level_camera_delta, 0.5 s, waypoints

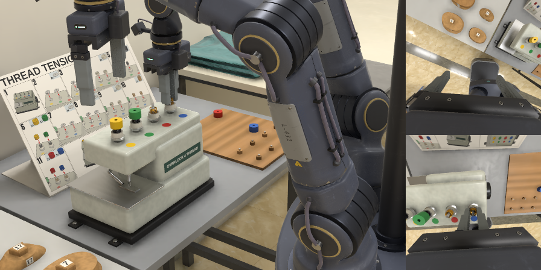R -94 580 1407, -1 100 0, 59 0 81, 16. L -166 378 982, 0 100 0, 28 0 96, 110. Base. Camera 808, -1 43 90, 100 3 0

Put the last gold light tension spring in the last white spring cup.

R500499500500500500511 L500500500
